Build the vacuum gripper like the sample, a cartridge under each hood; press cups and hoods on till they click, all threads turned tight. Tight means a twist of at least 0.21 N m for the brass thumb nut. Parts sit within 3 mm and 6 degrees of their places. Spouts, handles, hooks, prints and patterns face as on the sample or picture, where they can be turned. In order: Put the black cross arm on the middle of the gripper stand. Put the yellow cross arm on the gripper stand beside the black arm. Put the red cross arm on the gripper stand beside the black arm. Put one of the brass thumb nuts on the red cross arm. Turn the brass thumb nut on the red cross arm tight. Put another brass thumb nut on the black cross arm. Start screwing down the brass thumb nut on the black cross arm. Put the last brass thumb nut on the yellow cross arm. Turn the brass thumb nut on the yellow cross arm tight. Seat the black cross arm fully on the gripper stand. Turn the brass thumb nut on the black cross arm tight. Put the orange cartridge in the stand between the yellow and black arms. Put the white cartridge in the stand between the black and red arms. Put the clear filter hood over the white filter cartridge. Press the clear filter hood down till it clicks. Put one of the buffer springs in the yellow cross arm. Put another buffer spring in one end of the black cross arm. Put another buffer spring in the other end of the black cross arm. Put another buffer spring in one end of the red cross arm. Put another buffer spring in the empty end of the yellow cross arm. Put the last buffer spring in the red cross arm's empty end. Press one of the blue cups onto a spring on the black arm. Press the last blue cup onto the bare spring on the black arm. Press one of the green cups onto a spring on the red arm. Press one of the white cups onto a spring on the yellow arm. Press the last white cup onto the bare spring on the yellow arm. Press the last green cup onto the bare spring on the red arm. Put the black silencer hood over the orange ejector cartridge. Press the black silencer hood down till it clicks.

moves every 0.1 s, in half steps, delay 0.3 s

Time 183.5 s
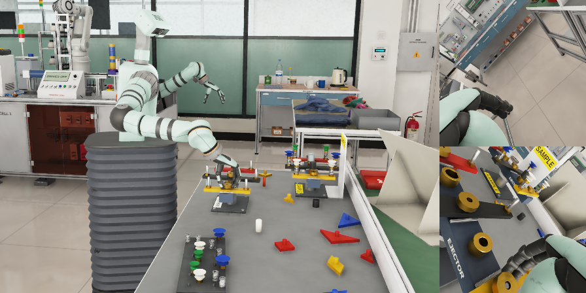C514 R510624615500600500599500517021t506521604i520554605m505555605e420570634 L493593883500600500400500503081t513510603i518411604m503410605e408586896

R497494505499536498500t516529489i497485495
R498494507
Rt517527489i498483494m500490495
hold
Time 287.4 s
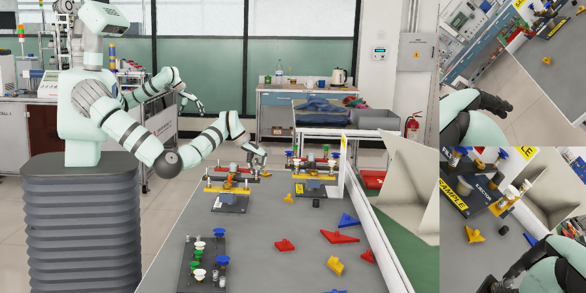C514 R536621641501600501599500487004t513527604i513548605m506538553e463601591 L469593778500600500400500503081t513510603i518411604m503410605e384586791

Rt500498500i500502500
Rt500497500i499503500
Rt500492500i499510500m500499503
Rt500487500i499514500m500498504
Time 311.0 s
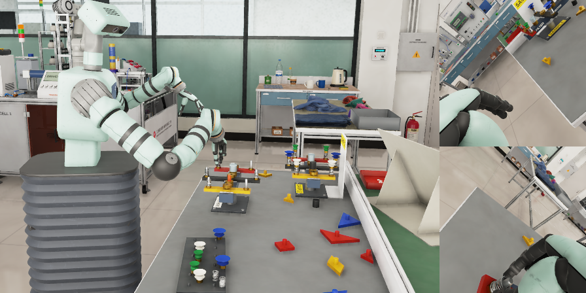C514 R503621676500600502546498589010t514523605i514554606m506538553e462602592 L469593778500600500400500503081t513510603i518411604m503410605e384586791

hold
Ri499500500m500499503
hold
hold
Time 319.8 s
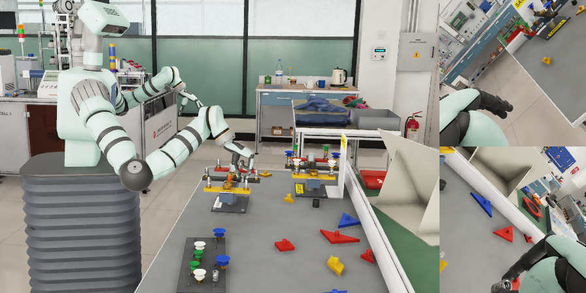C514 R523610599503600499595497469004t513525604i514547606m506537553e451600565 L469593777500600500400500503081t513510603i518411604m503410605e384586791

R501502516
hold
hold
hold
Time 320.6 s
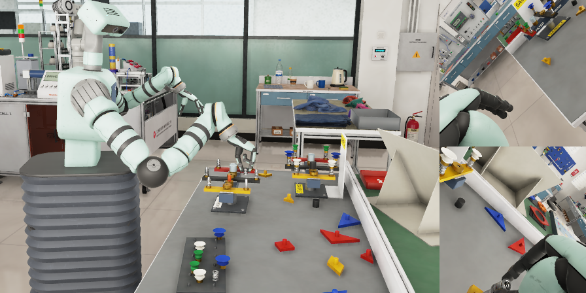C514 R525610613503600499595497469004t513525604i514547606m506537553e455601573 L469593778500600500400500503081t513510603i518411604m503410605e384586791

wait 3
R499498498
R501502496503498503500
R501504496504498505500
R501506496503500503500
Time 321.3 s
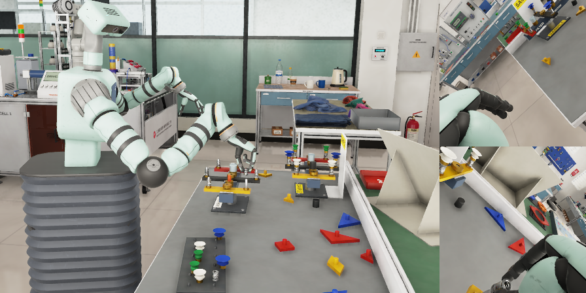C514 R526610612503600499595497469004t513525604i514547606m506537553e455601573 L469593778500600500400500503081t513510603i518411604m503410605e384586791

R499506498
R498508499
R498508499
R499506498
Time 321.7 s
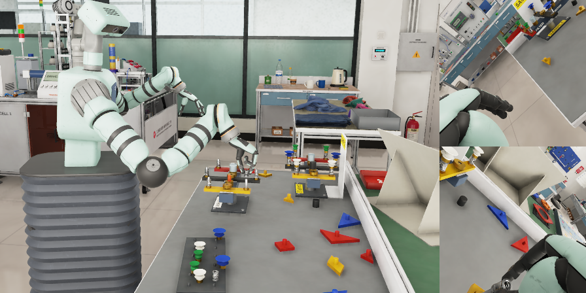C514 R526612612501600501595500470004t513525604i514547606m506537553e455601572 L469593778500600500400500503081t513510603i518411604m503410605e384586791

R499506498
R498508499
R498508499
R498508499
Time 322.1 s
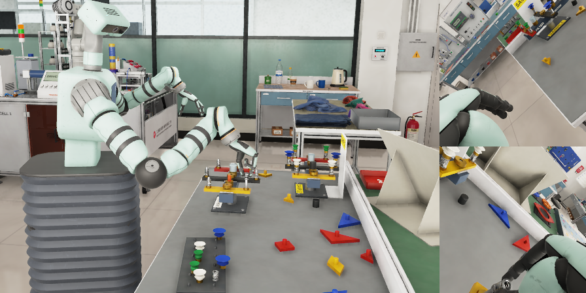C514 R526614612501600501595500470004t513525604i514547606m506537553e454602572 L469593778500600500400500503081t513510603i518411604m503410605e384586791

R498508499
R498508499
R498508499
R499508498
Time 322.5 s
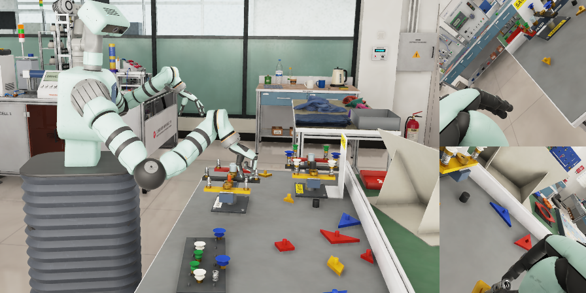C514 R526617612501600501595500470004t513525604i514547606m506537553e453603572 L469593778500600500400500503081t513510603i518411604m503410605e384586791

R499508498
R498506499
R498506499501500502500
R498506499
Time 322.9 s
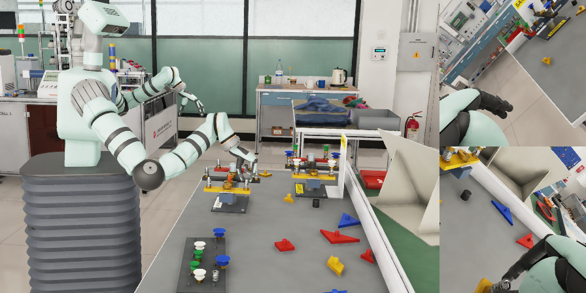C514 R526619612501600501595500470004t513525604i514547606m506537553e452603572 L469593778500600500400500503081t513510603i518411604m503410605e384586791

R498504499
hold
hold
hold
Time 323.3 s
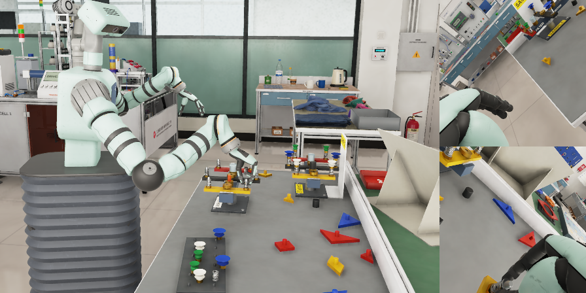C514 R526621612500600501595501470004t513525604i514547606m506537553e452604572 L469593778500600500400500503081t513510603i518411604m503410605e384586791

Rt501506499i501494498
Rt500499500i500499500
Ri500501500
Rt500499500i500502500
Rt500498500i500502500
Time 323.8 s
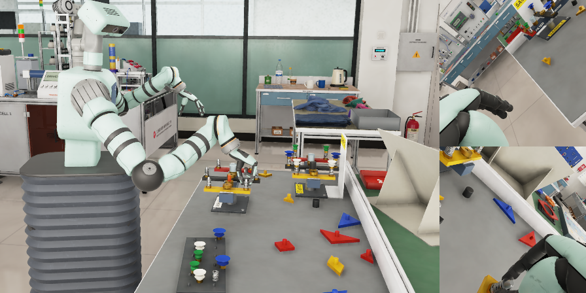C514 R526621612500600501595500470005t513525604i514547606m506537553e452604572 L469593778500600500400500503081t513510603i518411604m503410605e384586791

Rt500497500i500503500
Rt500492500i499511499m500500502
Rt500487500i499516499m500498504
Rt500488500i499516499m500499506
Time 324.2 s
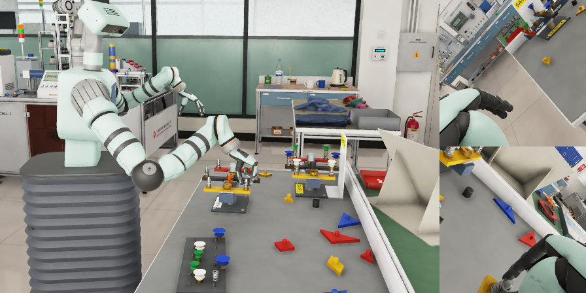C514 R526621612500600501595500470008t513523604i513550606m506537553e452604572 L469593778500600500400500503081t513510603i518411604m503410605e384586791

Rt500493500i500510500
Rt500499500m499501505
hold
hold
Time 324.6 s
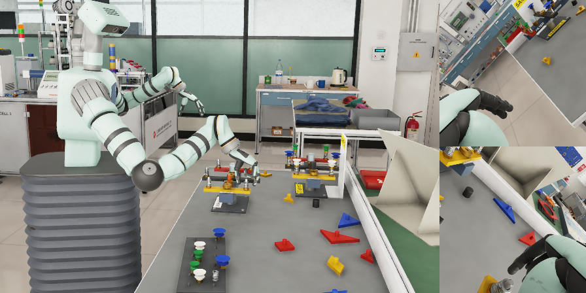C514 R526621612500600501595500470028t512510605i512566605m506536559e452604572 L469593778500600500400500503081t513510603i518411604m503410605e384586791

hold
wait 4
R499486498
R499468498
R494462479500502500500
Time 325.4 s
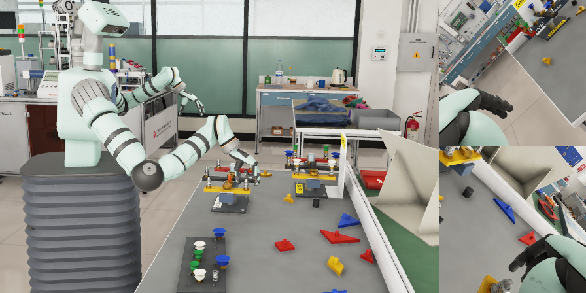C514 R526621612500600501595500470028t513512605i513567605m505537562e452604572 L469593778500600500400500503081t513510603i518411604m503410605e384586791

R485470444500508500500
R478486415500512500500
R476502399500514500500
R475512395500516500500
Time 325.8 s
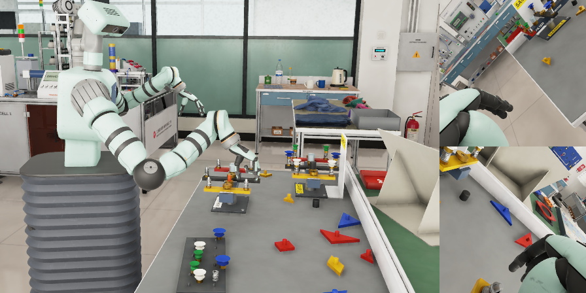C514 R526616610500600501595500469028t513512605i513567605m505537562e453603571 L469593778500600500400500503081t513510603i518411604m503410605e384586791

R475518397500516500500
R475520397498514501500
R475518397498514501500
R476518399498516501500
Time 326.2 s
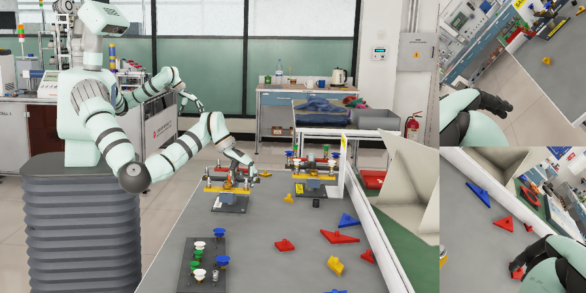C514 R520617587500600502591501458028t513512605i513567605m505537562e440602557 L469593777500600500400500503081t513510603i518411604m503410605e384586791

R475520397498516501500
R473522397500514500500
R474522399499514498500
R476522399498516499500
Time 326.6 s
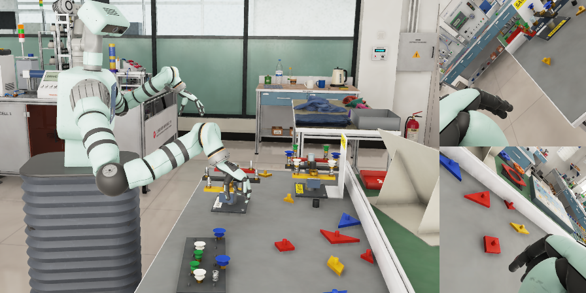C514 R515621564500600501585501448028t513512605i513567605m505537562e428599548 L469593777500600500400500503081t513510603i518411604m503410605e384586791

R476522399498516501500
R476522399498516501500
R476522401498514501500
R474522401498514501500
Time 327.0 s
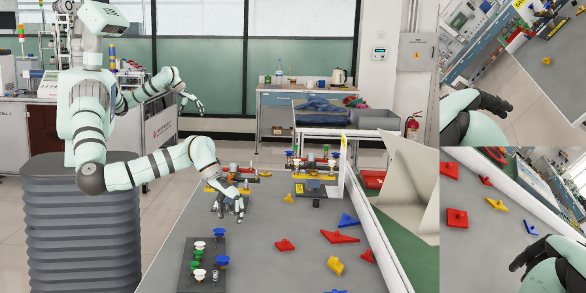C514 R510626544500600501580500440028t513512605i513567605m505537562e420598544 L469593777500600500400500503081t513510603i518411604m503410605e384586791

R475520403498514499500
R480518420499512498500
R486512446500510500500
R491504469498506501500
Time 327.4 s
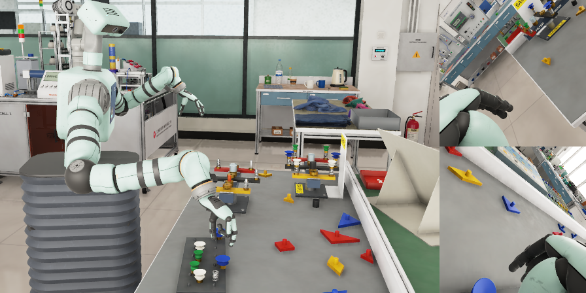C514 R505633519500600500572501430028t513512605i513567605m505537562e413595540 L469593777500600500400500503081t513510603i518411604m503410605e384586791

R497498489
hold
hold
hold
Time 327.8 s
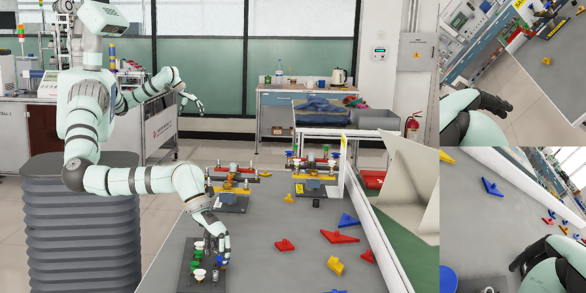C514 R502635508500600500568500426028t513512605i513567605m505537562e413594540 L469593777500600500400500503081t513510603i518411604m503410605e384586791

hold
R499498502
R499496504
hold
hold
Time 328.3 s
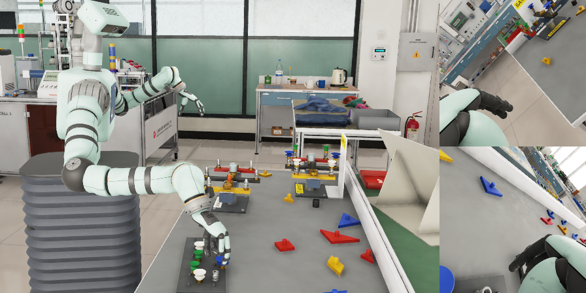C514 R502635508500600500568500426028t513512605i513567605m505537562e413594540 L469593777500600500400500503081t513510603i518411604m503410605e384586791

hold
R498512499t500506500i500495500
R498526499
R498530501i500495500
R498532501t500505500i500495500
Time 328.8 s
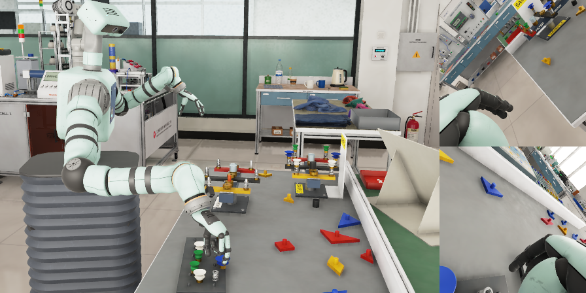C514 R502635509500600500568500426028t513512605i513567605m505537562e413595540 L469593777500600500400500503081t513510603i518411604m503410605e384586791

R498528501t500504500i500495500
R498520501t500504500i500495500
R496510501t500505500i500494500
Rt500505500i500494500
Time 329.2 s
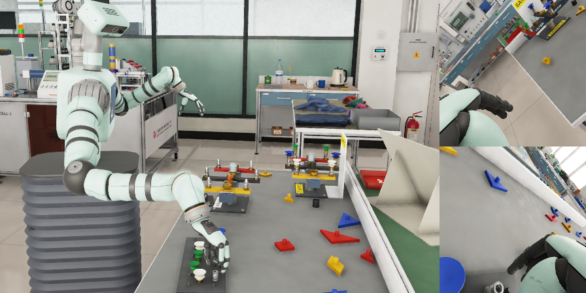C514 R502642509500600500568500426020t513517605i513562605m505537562e414597542 L469593777500600500400500503081t513510603i518411604m503410605e384586791

Rt500505500i500494500
Rt500505500i500494500
Rt500505500i500494500
Rt500505500i501494500
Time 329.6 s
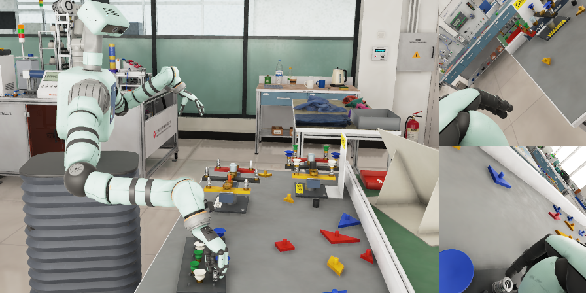C514 R502645509500600500568500426010t513523605i513555606m505537562e414598542 L469593777500600500400500503081t513510603i518411604m503410605e384586791

Rt500502499i500497499
Rt500506498i501494498
Rt501510496i501490496m500500497
R500494500t501512496i502489496
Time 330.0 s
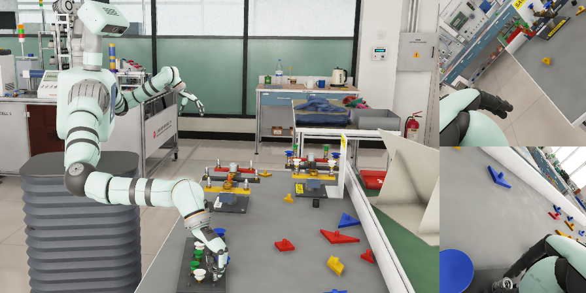C514 R502645509500600500568500426005t513527605i513550606m505537562e414598542 L469593777500600500400500503081t513510603i518411604m503410605e384586791

R498476501
R502454506i502489496m500500497
R516440531500496500500
R531436562500492500500m500500497
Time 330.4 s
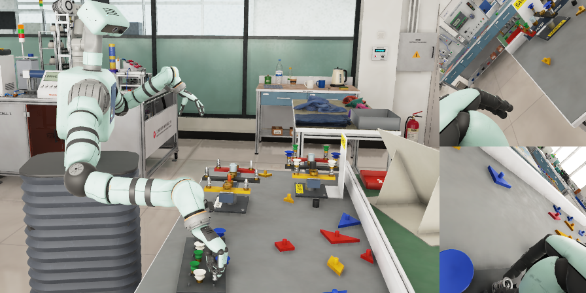C514 R502645509500600500568500426003t513527604i513549605m505537560e414598542 L469593777500600500400500503081t513510603i518411604m503410605e384586791

R539444582500490500500
R544454591499490498500e538498507
R541462594501490498500m500500498
R538464597502490499500
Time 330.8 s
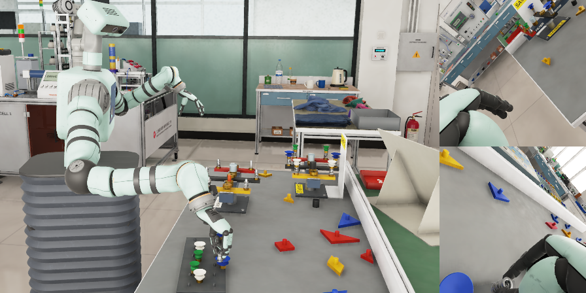C514 R507632518500600500570500429003t513527604i514549605m505537557e418595542 L469593777500600500400500503081t513510603i518411604m503410605e384586791

R536466600500490500500
R534470600500490500500m500500498
R532470601502490499500
R529472602502492499500
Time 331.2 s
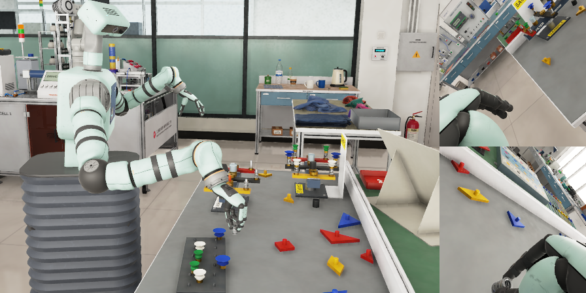C514 R516625539501600499576499434003t513527604i514549605m505537555e427597545 L469593777500600500400500503081t513510603i518411604m503410605e384586791

R527474603500492500500
R525474603499490498500
R523474604501490498500
R521476604502490499500
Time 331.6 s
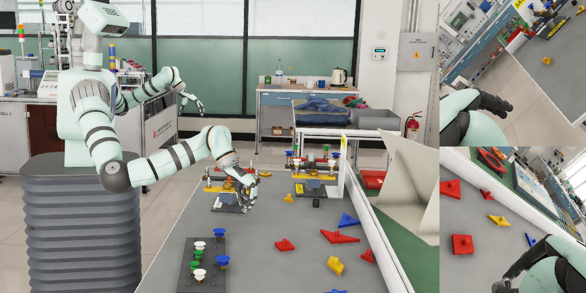C514 R524619562501600499580499440003t513527604i514549605m505537553e439599554 L469593777500600500400500503081t513510603i518411604m503410605e384586791

R519478605500490500500
R517478606500490500500
R515478606502490499500
R513480607501490498500e544494564
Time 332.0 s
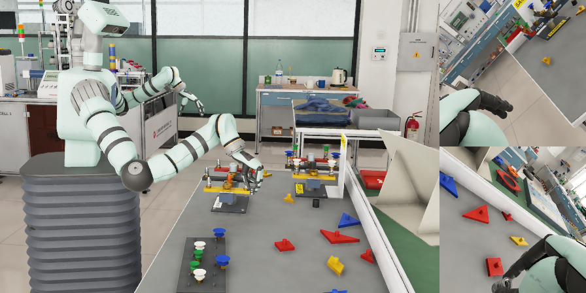C514 R529614585502600499584498446003t513527604i514549605m505537553e451601566 L469593777500600500400500503081t513510603i518411604m503410605e384586791

R511482605499490498500
R509482606500490500500
R507484607502490499500
R503486608502490499500
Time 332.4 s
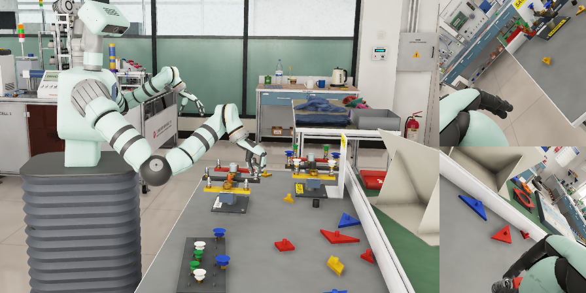C514 R533610609502600499588497452003t513527604i514549605m505537553e460601581 L469593778500600500400500503081t513510603i518411604m503410605e384586791

R501486608500490500500e527482569
R499488607499492498500e524476566
R496492606501492498500
R494494606502490499500
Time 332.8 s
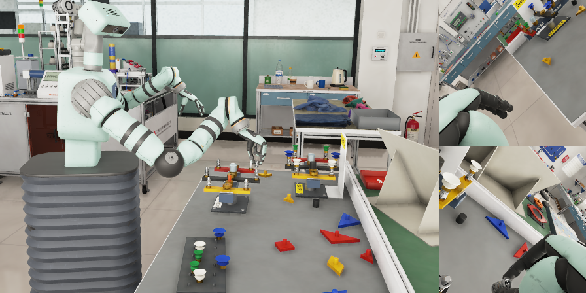C514 R535607634502600499591498459003t513527604i514549605m505537553e467598598 L469593778500600500400500503081t513510603i518411604m503410605e384586791

R491500603502490499500
R489506595501490498500
R491514567e505482536
R492518536500496500500
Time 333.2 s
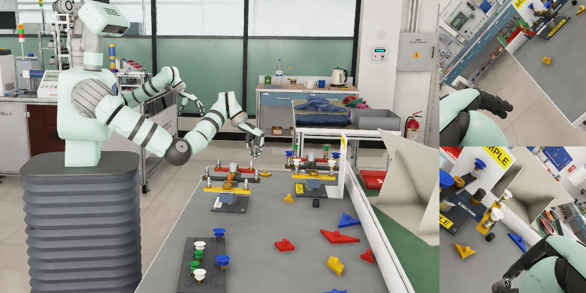C514 R535606655503600498593497464003t513527604i514549605m505537553e469594610 L469593778500600500400500503081t513510603i518411604m503410605e384586791

R495510512
R498500501502498499500
hold
Rt502511497
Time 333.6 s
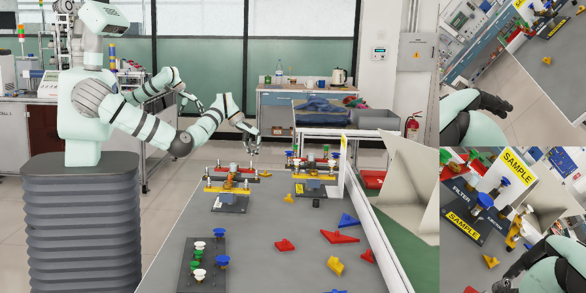C514 R533610671503600498595496469003t513527604i514549605m505537553e470591620 L469593778500600500400500503081t513510603i518411604m503410605e384586791

hold
hold
R496498495
hold
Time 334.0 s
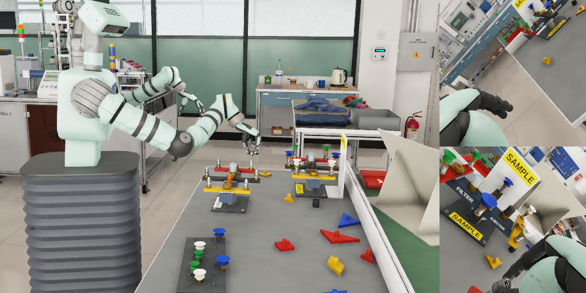C514 R533610671503600499595496470003t513527604i514549605m505537553e470591619 L469593778500600500400500503081t513510603i518411604m503410605e384586791

R498496494
R499496496
hold
hold
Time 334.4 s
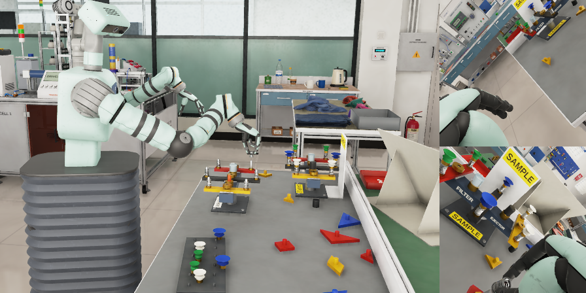C514 R533610671503600499595496470003t514527604i514549605m505537553e470591619 L469593778500600500400500503081t513510603i518411604m503410605e384586791

R497498497501500502500
R497502497501500504500
R499506496502500506500
R499508496
R498508499
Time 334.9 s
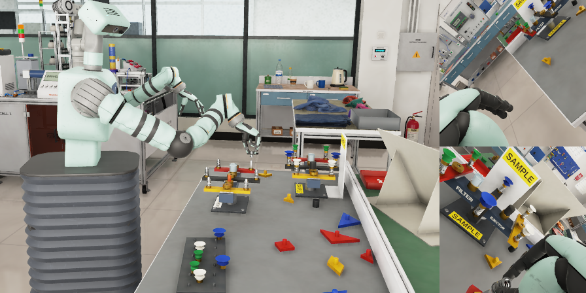C514 R533610671502600499595497470003t514527604i514549605m505537553e470591619 L469593778500600500400500503081t513510603i518411604m503410605e384586791

R498508499
R497508497
R499508496
R499508498
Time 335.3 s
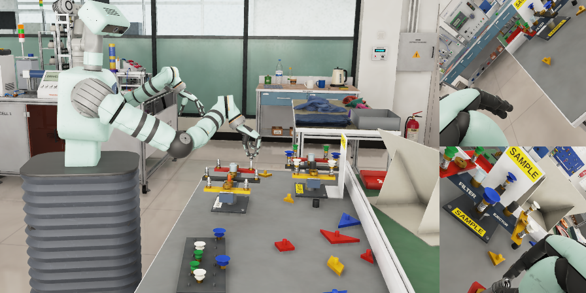C514 R533613671500600499595500470003t514527604i514549605m505537553e470592619 L469593778500600500400500503081t513510603i518411604m503410605e384586791

R498508499
R498508499
R497508497
R499508496
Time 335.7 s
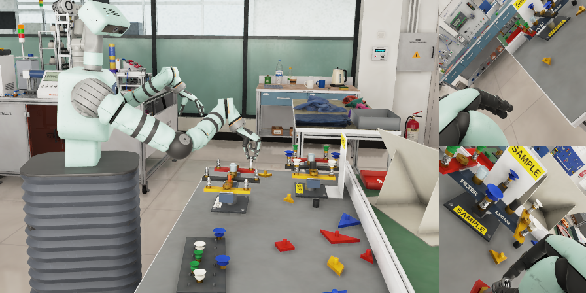C514 R533615671500600499595500470003t514527604i514549605m505537553e469593618 L469593778500600500400500503081t513510603i518411604m503410605e384586791

R499506498
R498508499
R497508497
R497508497
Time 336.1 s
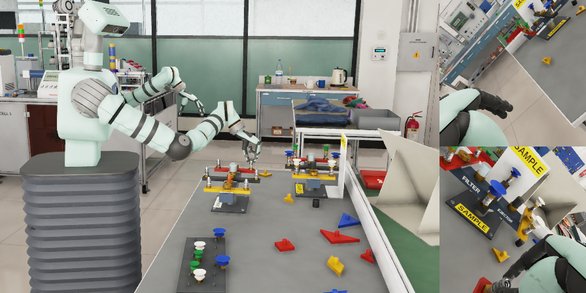C514 R533618671500600499595500470003t514527604i514549605m505537553e469593618 L469593778500600500400500503081t513510603i518411604m503410605e384586791

R497506497
R499504498
R499500498
hold
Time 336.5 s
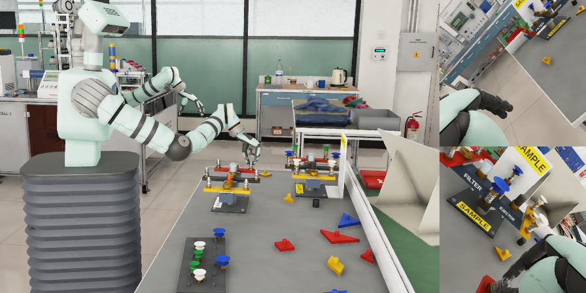C514 R533620671500600499595500470003t514527604i514549605m505537553e468594618 L469593778500600500400500503081t513510603i518411604m503410605e384586791

hold
Rt500509497i501492497
Rt500503499i500497499
Rt500499500i500501500
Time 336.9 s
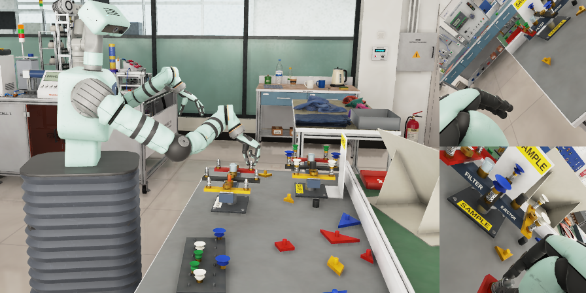C514 R533621671500600499595500470003t514527604i513549605m505537553e468594618 L469593778500600500400500503081t513510603i518411604m503410605e384586791

Rt500498500i500501500
Rt500498500i500502500
Rt500498500i500502500
Rt500495500i500507500m500500501
Rt500490500i500511500m500499504
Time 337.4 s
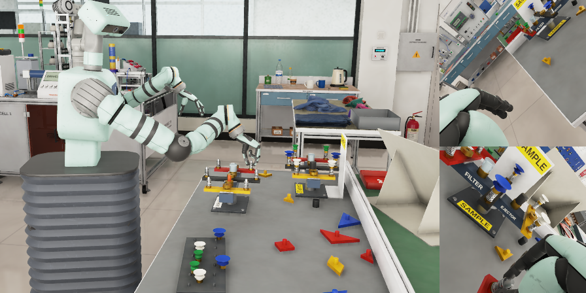C514 R533621671500600499595500470007t513525604i513551606m505537553e468594618 L469593778500600500400500503081t513510603i518411604m503410605e384586791

Rt500485500i500516500
Rt500482500i500518500m500499506
Rt500483500i500517500m500500505
Rm500500505
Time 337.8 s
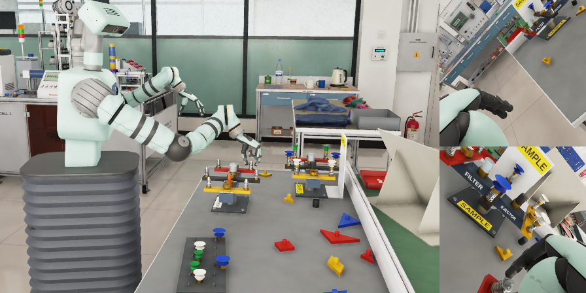C514 R533621671500600499595500470019t513517605i513561606m505536556e468594618 L469593778500600500400500503081t513510603i518411604m503410605e384586791

hold
hold
hold
hold
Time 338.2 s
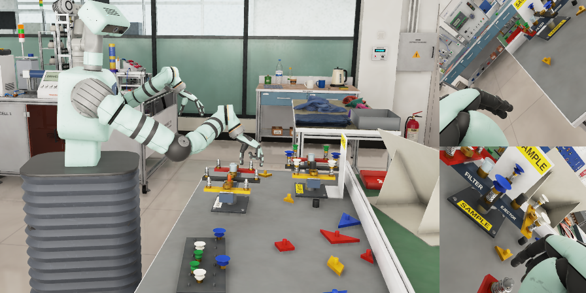C514 R533621671500600499595500470044t513501605i513578606m505536562e468594618 L469593778500600500400500503081t513510603i518411604m503410605e384586791

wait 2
R497494497
R497476497
R498456492500498500500e511486495
R489450464500488500500e512494457
R479452429500474500500e501510420
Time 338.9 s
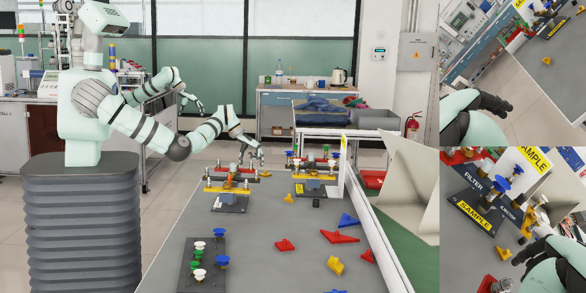C514 R533619671500600499595500470045t513500605i513578606m505536562e469594618 L469593778500600500400500503081t513510603i518411604m503410605e384586791

R471468404500468500500e488520397
R468484393501466502500
R470494392501466502500
R472496400498468501500
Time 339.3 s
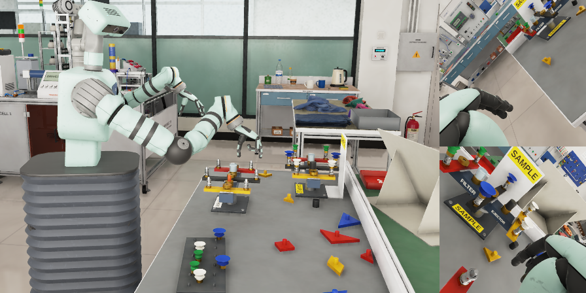C514 R529610658501600500599499485045t513500605i513578606m505536562e469595602 L469593778500600500400500503081t513510603i518411604m503410605e384586791

R478498425498474501500
R484500453501484502500
R491498476501492502500
R497498490
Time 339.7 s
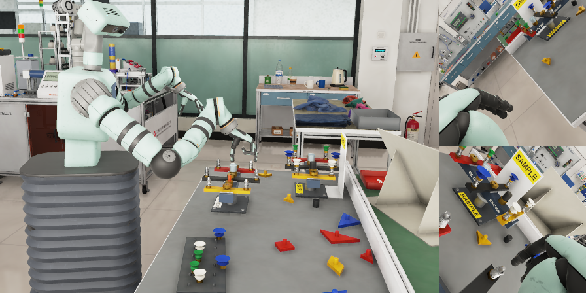C514 R523609638501600500600499509045t513500605i513578606m505536562e462598580 L469593777500600500400500503081t513510603i518411604m503410605e384586791

hold
hold
hold
Rt500499500i500502500m500500504
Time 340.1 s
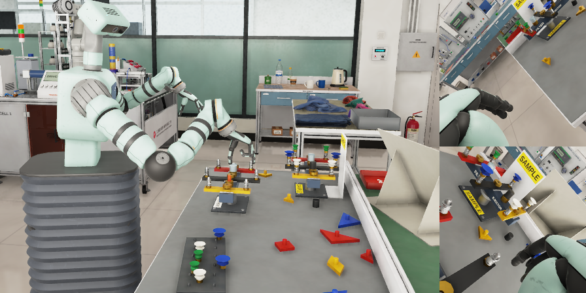C514 R523610635500600500599500512045t513500605i513578606m505536562e460598577 L469593778500600500400500503081t513510603i518411604m503410605e384586791

Rt500496500i503506500m499504519
Rt500492499i505509499m499520535
Rt500491499i506509499m500547538
Ri503506499m501546526
Ri503503499m501537509
